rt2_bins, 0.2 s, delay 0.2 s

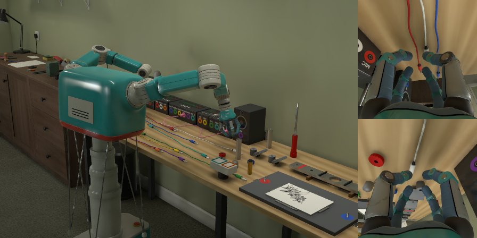R 387 -523 835, 3 -30 -95, 77 -60 21, 28, tips 0 -21 123, 21 0 123, 0 21 123, -21 0 123. L 508 225 837, 12 28 -95, -92 -32 -21, 28, tips 0 21 123, 21 0 123, 0 -20 123, -21 0 123. Base. Camera -1397 -1715 1611, 72 62 -31, 65 -76 0

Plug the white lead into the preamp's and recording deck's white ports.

0 125 124 119 128 128 115 197 128 128 128 128 128 128 128 128 128 128 128 128 128 135 119 128 129 139 199 128 128 128 128 128 128 128 128 128 128 128 128 128 128 128
